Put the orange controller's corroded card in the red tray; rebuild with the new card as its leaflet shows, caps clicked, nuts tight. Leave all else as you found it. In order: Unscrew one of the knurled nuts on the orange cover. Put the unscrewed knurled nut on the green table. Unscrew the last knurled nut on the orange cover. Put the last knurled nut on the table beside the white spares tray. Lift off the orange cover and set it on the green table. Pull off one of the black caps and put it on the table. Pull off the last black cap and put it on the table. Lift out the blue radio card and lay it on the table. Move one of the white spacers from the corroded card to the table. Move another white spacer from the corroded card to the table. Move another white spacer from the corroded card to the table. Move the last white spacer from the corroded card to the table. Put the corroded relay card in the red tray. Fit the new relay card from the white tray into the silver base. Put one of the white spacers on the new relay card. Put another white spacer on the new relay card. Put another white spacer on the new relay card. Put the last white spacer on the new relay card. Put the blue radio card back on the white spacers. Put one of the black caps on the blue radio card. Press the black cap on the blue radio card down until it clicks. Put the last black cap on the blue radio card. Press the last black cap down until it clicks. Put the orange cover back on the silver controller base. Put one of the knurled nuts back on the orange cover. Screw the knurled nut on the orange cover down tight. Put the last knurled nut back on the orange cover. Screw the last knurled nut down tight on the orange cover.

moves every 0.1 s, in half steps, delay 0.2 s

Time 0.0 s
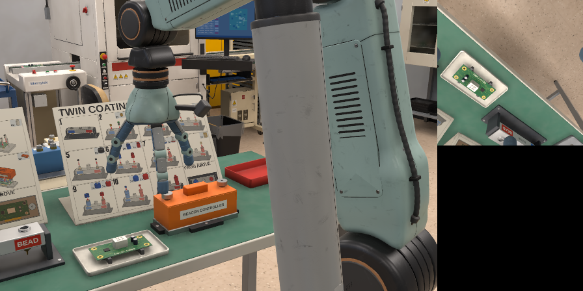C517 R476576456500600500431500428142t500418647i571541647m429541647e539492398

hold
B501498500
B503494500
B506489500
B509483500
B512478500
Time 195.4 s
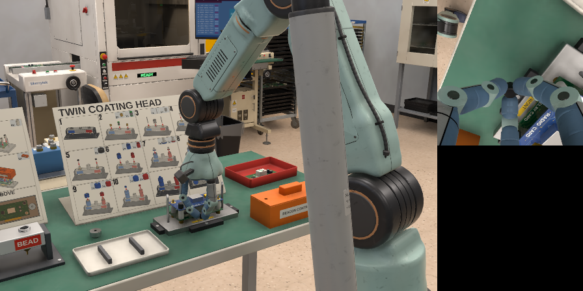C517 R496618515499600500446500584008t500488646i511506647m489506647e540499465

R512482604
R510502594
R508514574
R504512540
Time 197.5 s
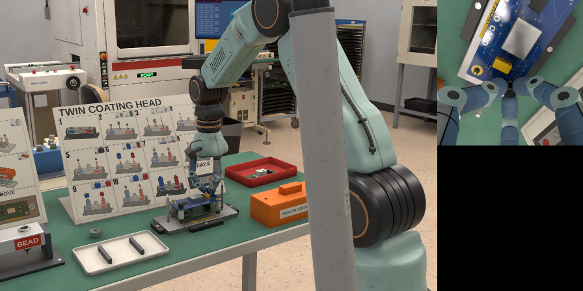C517 R499619543500600500447500585008t500488646i510506647m489506647e536508480

Rt500497500i503501500m497502500
Rt500496500i503502500m497502500
Rt500497500
Rt500499500i502501500
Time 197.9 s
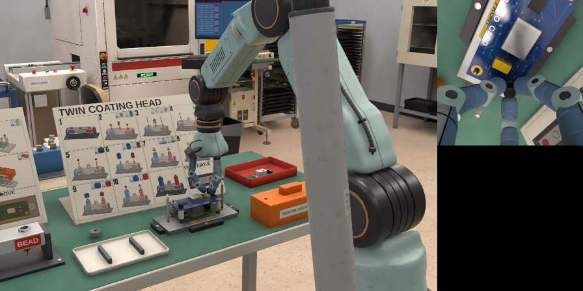C517 R498619543500600500447500585013t500486647i512507647m487507647e536508480

hold
R500496500
R502486500
R502476500
R502482502t500499500
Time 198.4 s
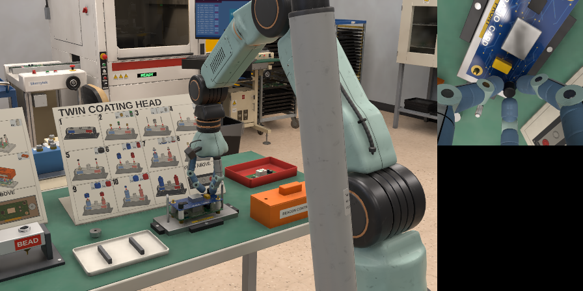C517 R498618543500600500447500585017t500484646i514508647m485508647e536507480

hold
R500500500
hold
Rt500505500i495497500m506497500
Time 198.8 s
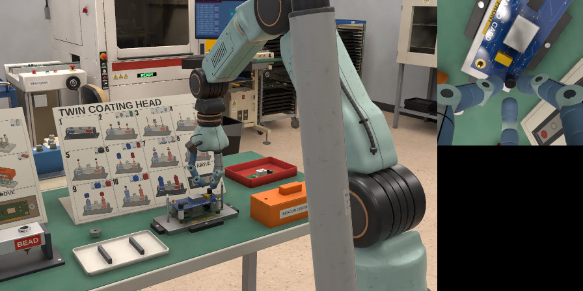C517 R499615543500600500447500585018t500483646i515508647m485508647e537507479

hold
Rt500505500i495497499m506497499
Rt500505500i495497499m506497499
Rt500505500i495497500m505497500
Rt500505500m505498500
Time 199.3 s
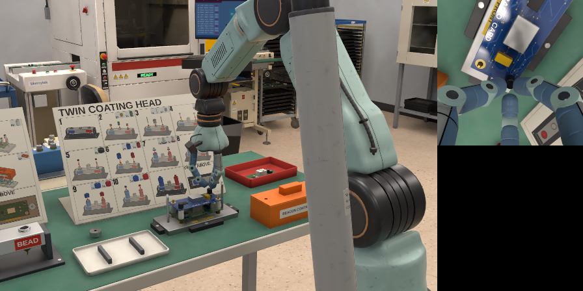C517 R499615543500600500447500585007t500488647i510505647m491505647e537507479

Rt500505500i496498500m504498500
R500504500t500505497i494497496m507496496
R500510500t500505497i493496496m507496496
R500514500500498498500m507496496
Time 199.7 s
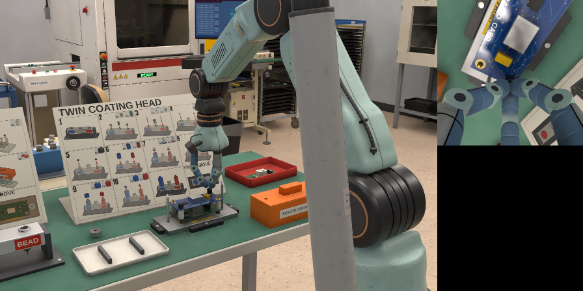C517 R499615543500600500447500585000t500492648i507504648m493504648e536507479

R500514500t500505498
R500514498498500500500m507496497
hold
hold
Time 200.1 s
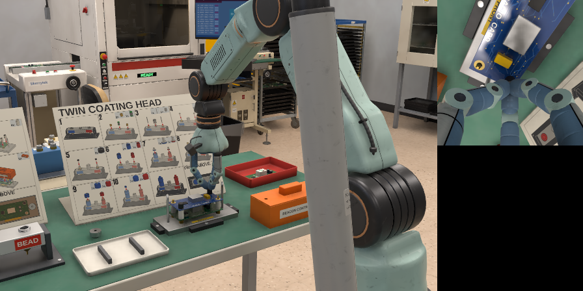C517 R499617543500600500447500585000t500492647i507503647m494503647e536507480

R500506498t500505498m506497497
R500498498t500501498i497499498m502500498
Rt500494499i504503499m495504499
R500498500t500490499i509505499m491506499
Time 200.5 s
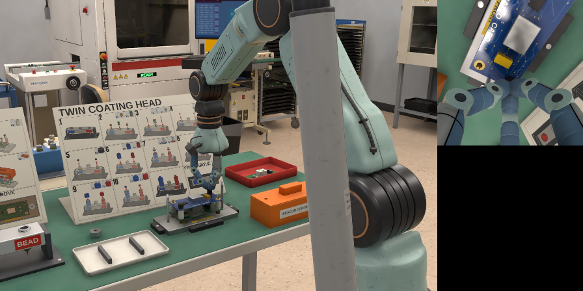C517 R499616543500600500447500585000t500492647i507503647m494503647e536507479

R500500500t500491500i509505500m491506500
R500502500i506504501
R500510500m497501501
R500516500m499500500
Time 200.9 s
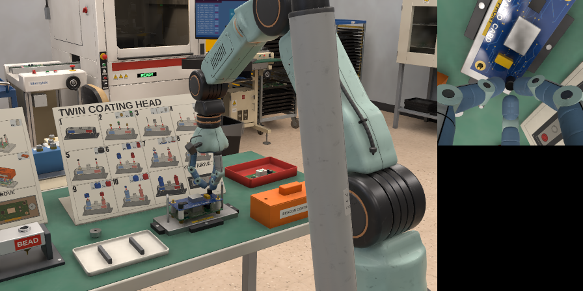C517 R499616543500600499447501585017t500483646i514508646m486509646e536507479

R500514500
R500508500
R500504500
hold
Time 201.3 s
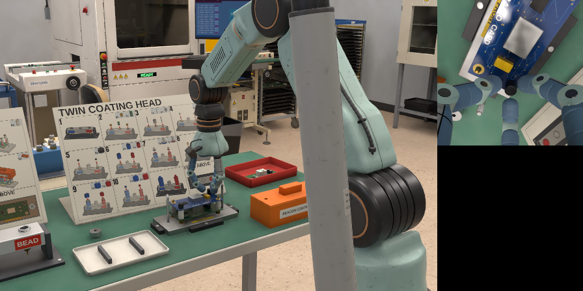C517 R499619543500600499447501585020t500482646i515509647m485509647e535508480

hold
Rt500504500i495497500m504497500
hold
Rt500504500i495497500m504497500
Rt500504501i495497500m505497500
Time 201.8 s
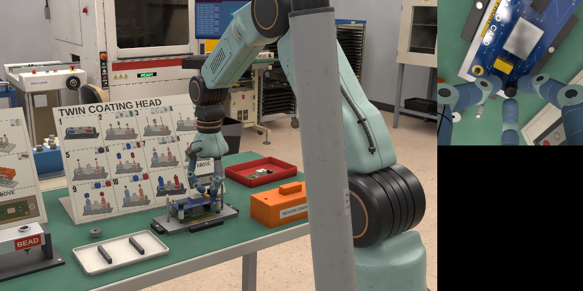C517 R499619543500600499447501585016t500484646i514508647m486508647e535508481

Rt500504500i499500499m503499500
Rt500503500m500500499
Rt500501499i496498498m503498498
R500498500i495497498
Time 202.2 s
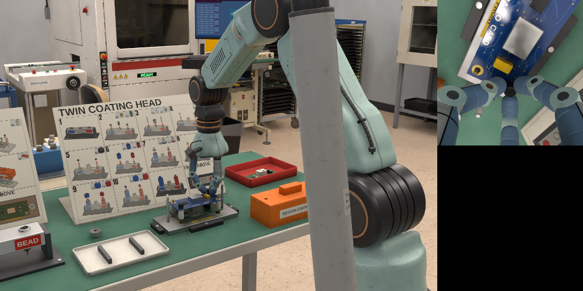C517 R499619543500600499447501585011t500488647i512507647m488507647e535508480

R500496500502500500500
Rm503499499
hold
hold
Ri498499499m502499499
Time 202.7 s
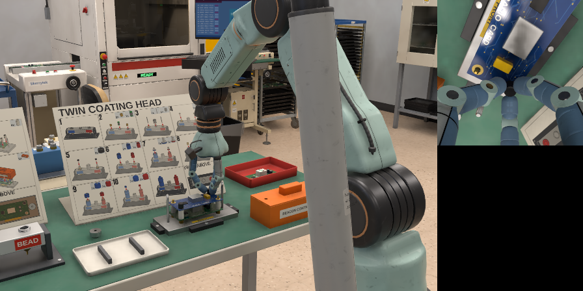C517 R499619543500600500447500585010t500487647i511506647m488507647e536508480

R500496500t500499500i499500500m500499500
Rt500498500i502501500m498501500
Rt500496500i504502500m496502500
Rt500490500i510506499m491505499
Rt500485499i514508499m486508499
Rt500487500m489507500
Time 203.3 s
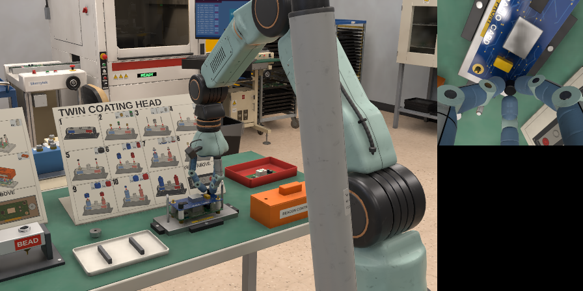C517 R499618543500600500447500585016t500484647i514508647m486508647e536508480

Rt500493500i507504500
hold
Rm499501500
R500496500
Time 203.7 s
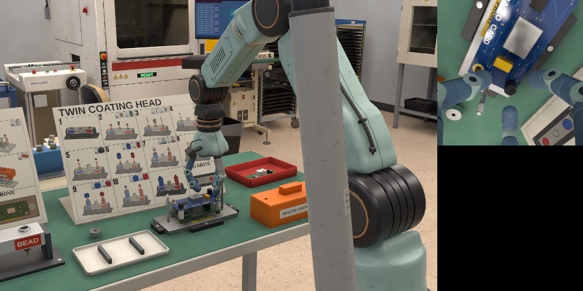C517 R499618543500600500447500585044t500470647i526515647m474515647e536508480

R500486500
R520472500500484500500
R554460500500456500500
R582460498498432500500
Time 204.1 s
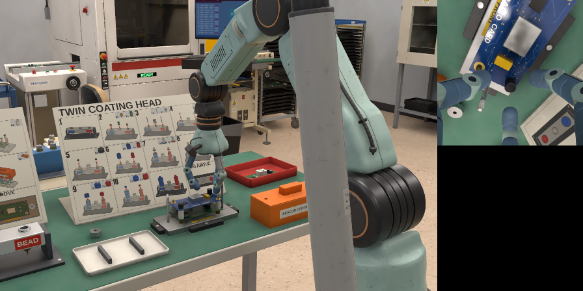C517 R500615543500600500443500582045t500470647i527515647m474515647e537506478

R598468498498418500500
R604480498500412500500
R608486498500408498500
R608490498500408498500
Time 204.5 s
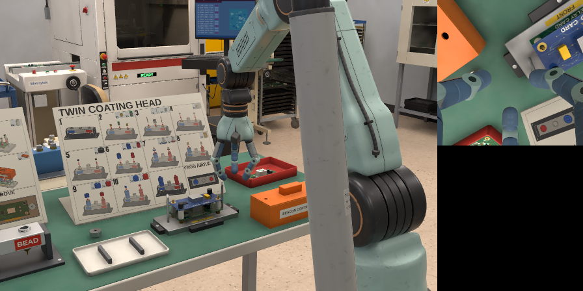C517 R520608543499600500407499537045t500470647i527515647m473515647e546500472

R606494498500408498500
R602500498500412498500
R594504500500420498500
R568506500500442498500
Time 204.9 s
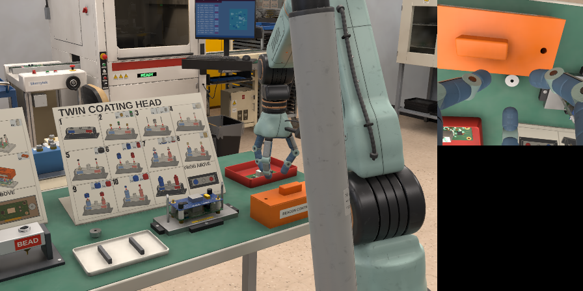C517 R544607542499600501405499470045t500470647i527515647m473515647e553497469

R530504500500472498500
R506502500
hold
hold
